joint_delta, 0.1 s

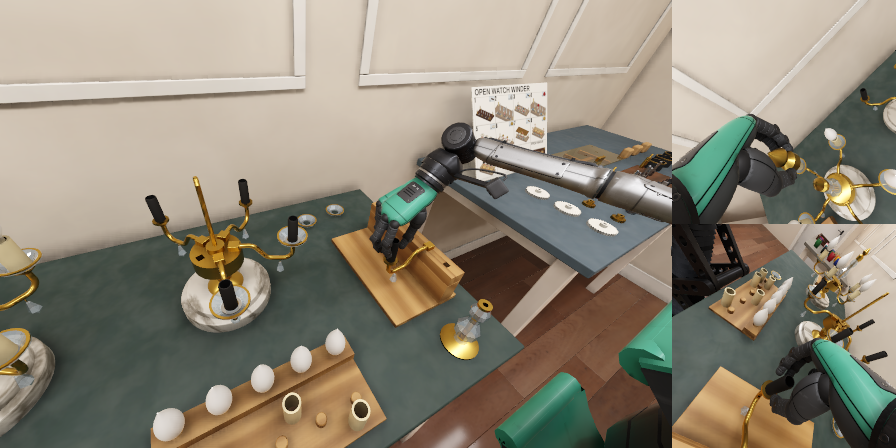R joints 99 85 -95 99 126 -78 -82, 419 -354 149, 0 0 -100, -1 100 0, 27, tips 15 26 124, 24 67 125, 6 68 125, -10 40 66, -21 40 59. L joints 106 55 -48 84 78 -102 13, 540 326 463, 0 0 -100, -98 21 0, 19, tips 14 -30 124, 24 -65 125, 6 -63 126, -10 -43 56, -22 -42 51. Torso joints 218. Base. Head -29 32. Camera 147 -43 518, 66 -41 -64, -47 -88 7

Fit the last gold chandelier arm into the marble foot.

R493499498498499508493496t500504499i500497499m500497499r500500499l500499500 L501500500500500500500485t503487496i499509497m500505498r500500500l501501501 B500500500
